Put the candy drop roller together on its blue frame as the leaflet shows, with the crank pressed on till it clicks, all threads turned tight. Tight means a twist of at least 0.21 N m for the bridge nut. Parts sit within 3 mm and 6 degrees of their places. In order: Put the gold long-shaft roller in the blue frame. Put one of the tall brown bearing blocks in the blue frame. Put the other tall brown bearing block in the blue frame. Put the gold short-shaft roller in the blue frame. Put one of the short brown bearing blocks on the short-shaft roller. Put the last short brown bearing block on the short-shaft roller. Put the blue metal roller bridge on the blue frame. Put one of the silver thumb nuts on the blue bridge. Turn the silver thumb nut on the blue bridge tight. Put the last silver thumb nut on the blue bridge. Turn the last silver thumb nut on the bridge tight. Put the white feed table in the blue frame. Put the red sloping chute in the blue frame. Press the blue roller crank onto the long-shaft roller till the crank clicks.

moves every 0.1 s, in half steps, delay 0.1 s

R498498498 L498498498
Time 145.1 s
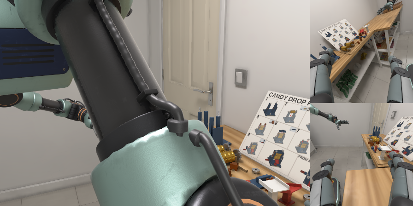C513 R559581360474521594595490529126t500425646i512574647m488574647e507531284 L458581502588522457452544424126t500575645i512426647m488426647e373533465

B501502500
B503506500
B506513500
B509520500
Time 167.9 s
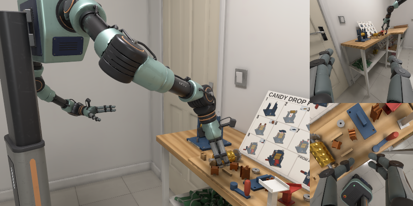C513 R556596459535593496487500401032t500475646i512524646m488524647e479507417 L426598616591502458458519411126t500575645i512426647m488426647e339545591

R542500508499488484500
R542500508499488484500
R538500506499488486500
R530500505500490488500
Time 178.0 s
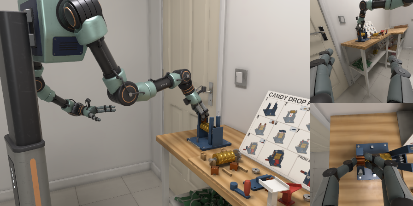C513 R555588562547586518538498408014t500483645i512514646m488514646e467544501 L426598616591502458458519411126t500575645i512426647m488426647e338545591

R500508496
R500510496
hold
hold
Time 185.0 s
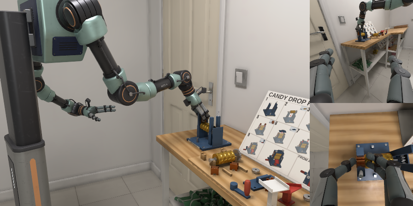C513 R556589562547587518538498408024t500479645i512519646m488520646e467544501 L426598616591502458458519411126t500575645i512426647m488426647e338545591

R502454498t500497501i500504500m500504501
R500436496m500502500
R500422492i500504500
R503414480t500498500
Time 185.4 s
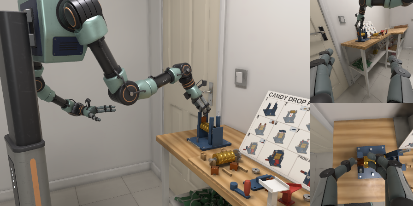C513 R556578562548586518539498408029t500477645i512522647m488524647e467544501 L426598616591502458458519411126t500575645i512426647m488426647e338545591

R508420458498502502500
R515448427
R522478405496500502500
R522506397496500504500
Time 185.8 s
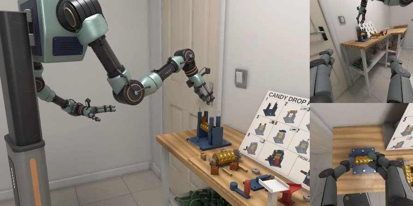C513 R559565550547586517538497407031t500475645i512524647m488524646e473543496 L426598616591502458458519411126t500575645i512426647m488426647e338545591

R522520399496500504500
R522526399496500504500
R522526401496500504500
R522528397
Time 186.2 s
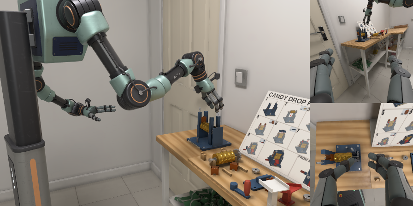C513 R564569528545588514538496408032t500475645i512524647m488524646e479542474 L426598616591502458458519411126t500575645i512426647m488426647e338545591

R522526399498502502500
R522526399496502502500
R522526399496500504500
R522526399496500504500
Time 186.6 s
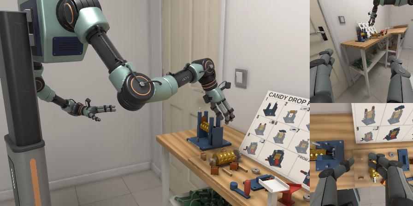C513 R569574509543589512537494407032t500475645i512524647m488524646e483535452 L426598616591502458458519411126t500575645i512426647m488426647e338545591

R522524399496500502500
R520524401496500502500
R520524399496500502500
R520526399496500502500
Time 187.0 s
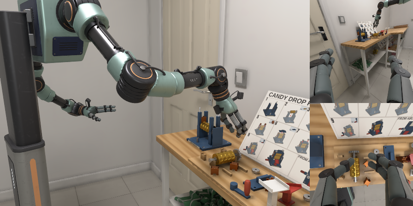C513 R575581485541591509538492408032t500475645i512524647m488524646e485524436 L426598616591502458458519411126t500575645i512426647m488426647e338545591

R522526399496502502500
R520524401496502504500
R522524399
R520524405496500502500
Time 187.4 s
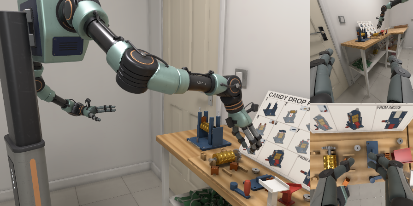C513 R579587465539592507537491408032t500475645i512524647m488524646e486516429 L426598616591502458458519411126t500575645i512426647m488426647e338545591

R518524411496500502500
R517522423
R514522439498500500500
R512522459
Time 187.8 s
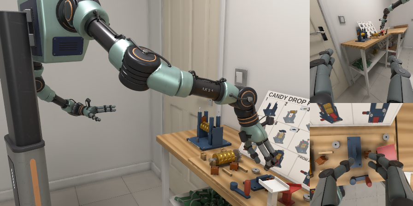C513 R585593444537593505537490408032t500475645i512524647m488524646e488514429 L426598616591502458458519411126t500575645i512426647m488426647e339545591

R509518478498500500500
hold
hold
hold
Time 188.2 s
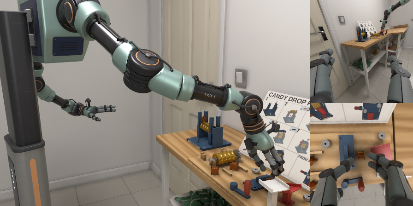C513 R587596440537593504538490408032t500475645i512524647m488524646e490516433 L426598616591502458458519411126t500575645i512426647m488426647e339545591

hold
hold
hold
R496498502
hold
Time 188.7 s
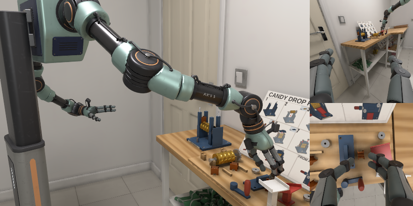C513 R587596440537593504538489408032t500475645i512524647m488524646e490516433 L426598616591502458458519411126t500575645i512426647m488426647e339545591

hold
hold
R502508500498502500500
R508522502
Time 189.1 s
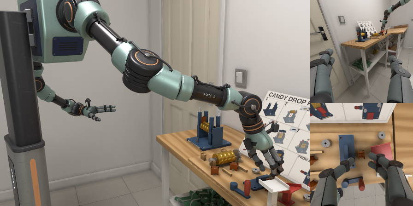C513 R586597440537593504537489408032t500475645i512524647m488524646e490516433 L426598616591502458458519411126t500575645i512426647m488426647e338545591

R510532504
R512530502500500502500
R508524500
R504516502
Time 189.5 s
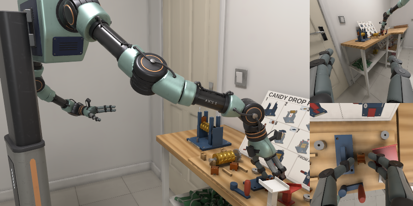C513 R589603440536593503537489408032t500475645i512524647m488524646e493519442 L426598616591502458458519411126t500575645i512426647m488426647e339545591

R500508500
hold
hold
R498498500t500504500i500496500m500496500
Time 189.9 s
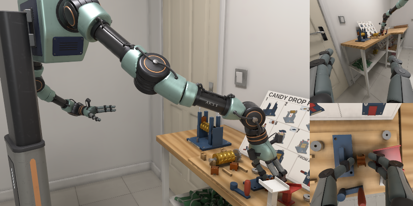C513 R590605440536593503537489408032t500475645i512524647m488524646e496520445 L426598616591502458458519411126t500575645i512426647m488426647e338545591

Rt500508500i500493500m500493500
Rt500508498i500494499m500494499
Rt500502500i500497500m500498500
Rt500504500i500495500m500496500
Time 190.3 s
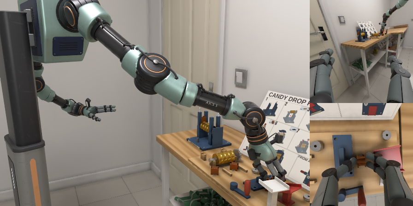C513 R590606440536593503537489408019t500482645i512518646m488518646e496520446 L426598616591502458458519411126t500575645i512426647m488426647e338545591

Rt500498501
Ri500496500m500496500
Rt500509497i500494498m500494498
Rt500522490i500486494m500487494
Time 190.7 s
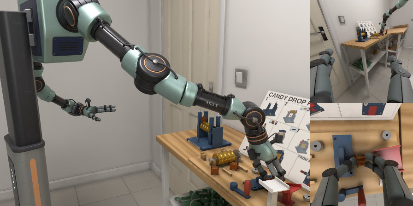C513 R590605440536593503537489408018t500480645i512515647m488516647e496520446 L426598616591502458458519411126t500575645i512426647m488426647e338545591

Rt500529485i500481491m500482491
Rt500524488i500482492m500483493
Rt500523489
hold
hold
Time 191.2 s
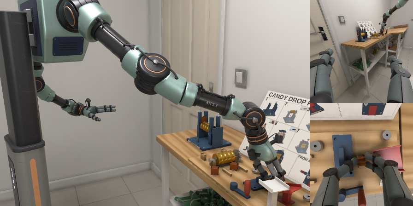C513 R590606440536593503537489408014t500484644i512515646m488515646e496520446 L426598616591502458458519411126t500575645i512426647m488426647e338545591

R498474502t500521490
R498454506
R491444522i500483493m500484494
R484442549
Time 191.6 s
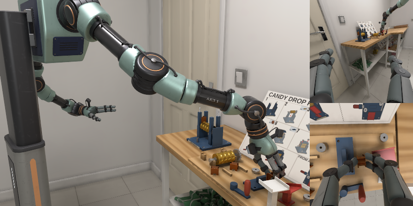C513 R590600442536593503537489408014t500484644i512515646m488515646e494519442 L426598616591502458458519411126t500575645i512426647m488426647e338545591

R479446573500502500500t500521491
R478452589
R476456597
R476456595
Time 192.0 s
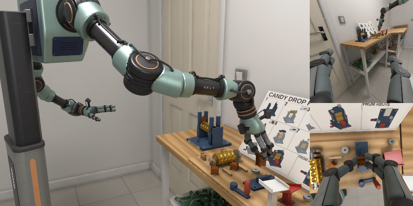C513 R586589458536593502536488407014t500484645i512515646m488515646e490518435 L426598615591502458458519411126t500575645i512426647m488426647e338545591

R474454599t500519491i500485494m500485494
R476454595t500518492m500486495
R476456593502500502500i500486494
R476454595m500487495
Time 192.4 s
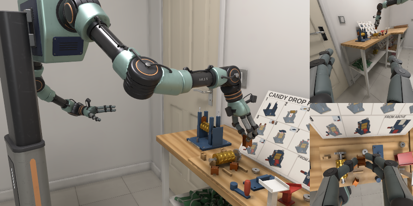C513 R580580479536593502536489407014t500484645i512515646m488515646e489522439 L426598616591502458458519411126t500575645i512426647m488426647e338545591

R476456595t500517493
R476456595
R476454597i500487495
R474454597
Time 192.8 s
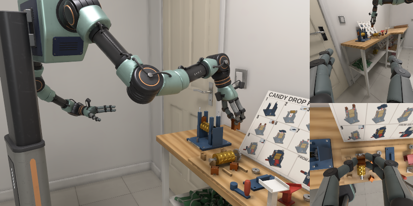C513 R575571500535594503536490407014t500484645i512515646m488515646e490529451 L426598616591502458458519411126t500575645i512426647m488426647e338545591

R474456595500502500500m500488495
R476456595
R476456597
R476458595
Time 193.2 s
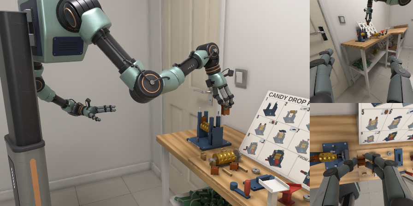C513 R570562521535594503535490407014t500484645i512515646m488515646e490534471 L426598616591502458458519411126t500575645i512426647m488426647e338545591

R478474587
R479494577
R486526547
R495552514
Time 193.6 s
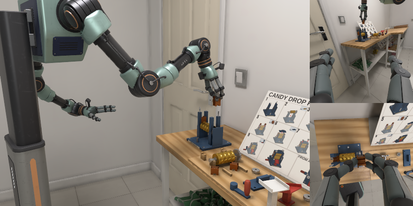C513 R566558539535594503535490407014t500484645i512515646m488515646e488535492 L426598616591502458458519411126t500575645i512426647m488426647e338545590

R498556498502500500500
R498540496
R498522496
hold
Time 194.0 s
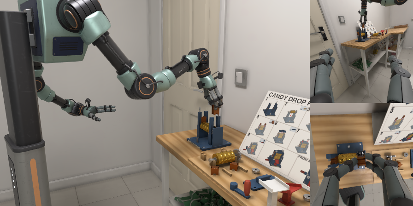C513 R565569540535594503535490407014t500484645i512515646m488515646e484537493 L426598616591502458458519411126t500575645i512426647m488426647e338545590

hold
hold
hold
hold
R500498496
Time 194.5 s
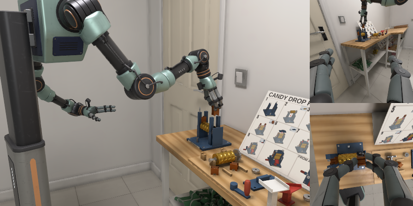C513 R566570540535594503535490407014t500484645i512515646m488515646e484538492 L426598616591502458458519411126t500575645i512426647m488426647e338545591

hold
hold
R498496498
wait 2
R496498496
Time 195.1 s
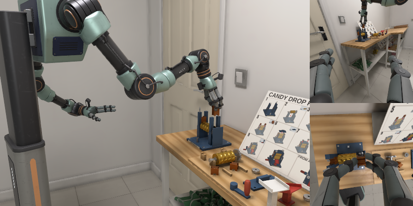C513 R566570540535594503535490407014t500484645i512515646m488515646e484538492 L426598616591502458458519411126t500575645i512426647m488426647e338545590

R494500496500500498500
R494506498
R496512500
R498514498
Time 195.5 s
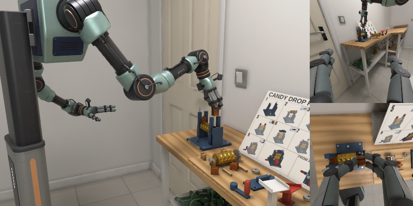C513 R565570539536593503535490407014t500484645i512515646m488515646e483538492 L426598616591502458458519411126t500575645i512426647m488426647e338545590

R498512498
R498506498
hold
hold
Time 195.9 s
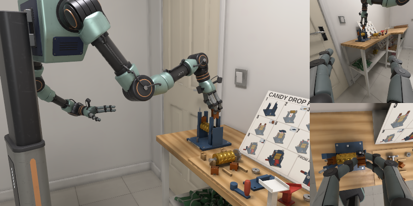C513 R565573539536593503535490407014t500484645i512515646m488515646e482539491 L426598616591502458458519411126t500575645i512426647m488426647e338545590

R498508498
R498522498
R498536498
R498544498
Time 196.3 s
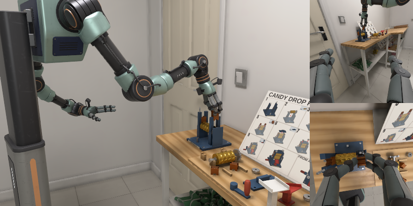C513 R565576539536593503535490407014t500484645i512515646m488515646e482539491 L426598616591502458458519411126t500575645i512426647m488426647e338545590

R498546498
R498542498
R498532498
R498522498
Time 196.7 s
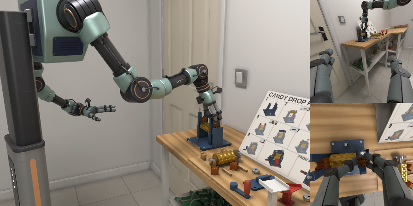C513 R565586539536593503535490407014t500484645i512515646m488515646e480540491 L426598616591502458458519411126t500575645i512426647m488426647e338545590

R498510498
hold
R498504498
hold
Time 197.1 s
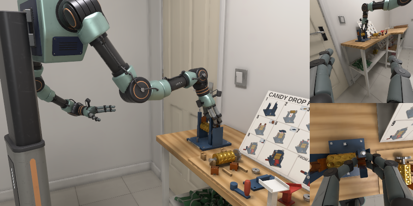C513 R565589539536593503535490407014t500484645i512515646m488515646e479541491 L426598616591502458458519411126t500575645i512426647m488426647e338545591

R500498498
hold
hold
hold
R498498498
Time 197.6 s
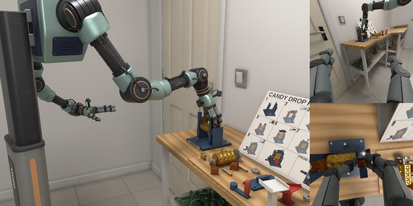C513 R565589539536593503535490407014t500484645i512515646m488515646e480541491 L426598616591502458458519411126t500575645i512426647m488426647e338545591

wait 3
Rt500515493i500488495
Rt500508497i500494498m500494498
Rt500499500i500501500m500501500
Rt500498500i500502500m500502500
Rt500497500i500503500m500503500
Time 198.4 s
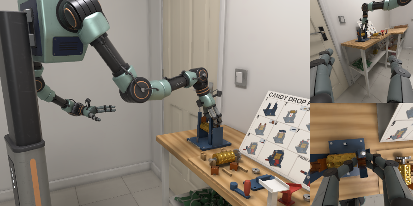C513 R565589539536593503535490407017t500483645i512516647m488517646e480541491 L426598616591502458458519411126t500575645i512426647m488426647e338545591

Rt500497500i500503500m500503500
Rt500497500i500503500m500504500
R500498498t500497500i500503500
hold
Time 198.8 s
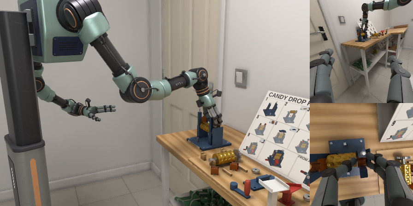C513 R565589539536593503535490407023t500479645i512520647m488519646e479541491 L426598616591502458458519411126t500575645i512426647m488426647e338545591

hold
Ri500501500m500503501
R500488498
R498472498i500501500
R498454498t500491500i500509500m500510500
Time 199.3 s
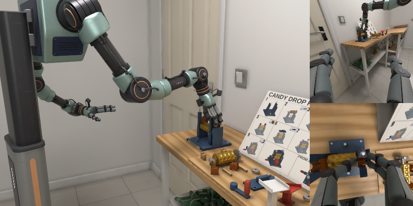C513 R565587539536593503535490407027t500478645i512522647m488522647e480540491 L426598616591502458458519411126t500575645i512426647m488426647e338545591

R498440498t500487500i500513500m500512500
R498428492498500498500
R495424482496500498500t500493500
R492454458490500498500
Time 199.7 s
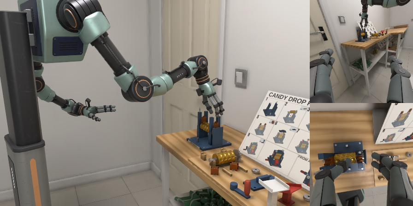C513 R565576539537593503535489407048t500467645i512532647m488532647e481540491 L426598616591502458458519411126t500575645i512426647m488426647e338545591

R491504430482500499500
R489540414478500499500
R488550410478500497500
R486550410478500497500
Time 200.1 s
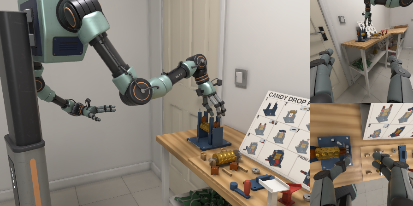C513 R563576524538592490535476409052t500465645i512534647m488534647e480541484 L426598616591502458458519411126t500575645i512426647m488426647e338545591

R486550412478500497500
R487550416478500497500
R487548420478500497500
R491546432482500497500
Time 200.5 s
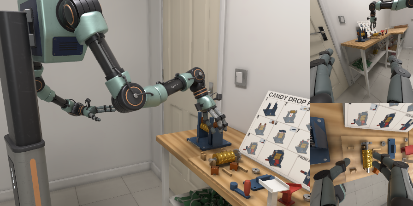C513 R561587505540588476534461415052t500465645i512535647m488534647e475544472 L426598616591502458458519411126t500575645i512426647m488426647e338545591

R496550448488500498500
R501546468492500498500
R503538486
R502524494500500500500
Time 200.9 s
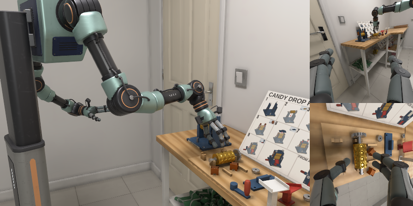C513 R561597495542585468534453418052t500465645i512535647m488534647e472545467 L426598616591502458458519411126t500575645i512426647m488426647e338545591

R500508498
hold
hold
hold
hold
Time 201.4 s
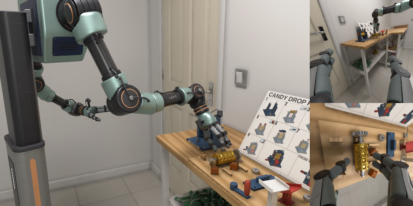C513 R561599494541585468534453418052t500465645i512535647m488534647e472545468 L426598616591502458458519411126t500575645i512426647m488426647e338545591

hold
R498498502
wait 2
R500500498
R506510494
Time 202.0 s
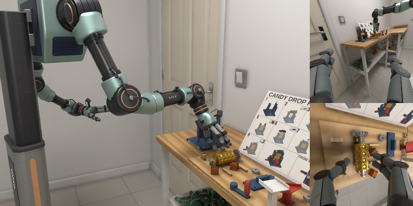C513 R561599495541585468534453418052t500465645i512535647m488534647e471545468 L426598616591502458458519411126t500575645i512426647m488426647e338545591

R512522488
R515528485
R515530485500498500500
R512524488
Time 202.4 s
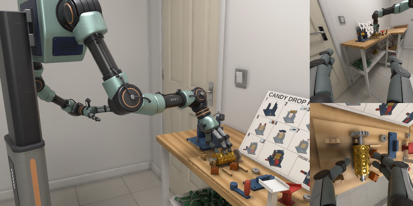C513 R563604493541585468534453418052t500465645i512535647m488534647e473545468 L426598616591502458458519411126t500575645i512426647m488426647e338545591

R508518492
R504508496
hold
hold
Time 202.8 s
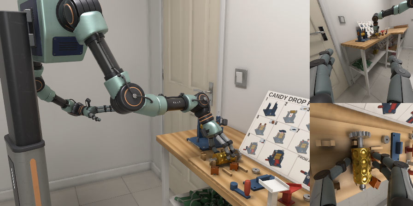C513 R566608491541585469534453418052t500466645i512535647m488534647e474544469 L426598616591502458458519411126t500575645i512426647m488426647e338545591

Rt500503501i500496500m500495500
Rt500511501i500488500m500488500
Rt500511501i500488500m500488500
Rt500505500i500496500m500497500
Rt500512495i500492497m500491497
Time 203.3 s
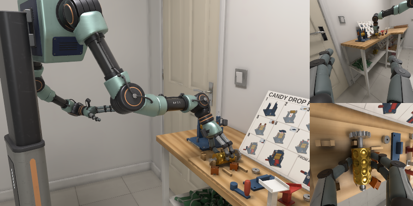C513 R566608491541585469534453419039t500471646i512528647m488527647e474544469 L426598616591502458458519411126t500575645i512426647m488426647e338545591

Rt500525490i500483494m500482494
Rt500533484i500475490m500474490
hold
Rt500533485i500473491m500473490
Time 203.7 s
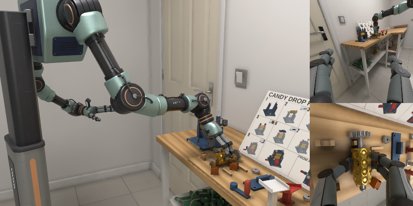C513 R566609491541585469534453419036t500473645i512527646m488526646e474544469 L426598616591502458458519411126t500575645i512426647m488426647e338545591

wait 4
R496494498
hold
R498494498
hold
hold
R498474500498496500500
R496456502496490502500
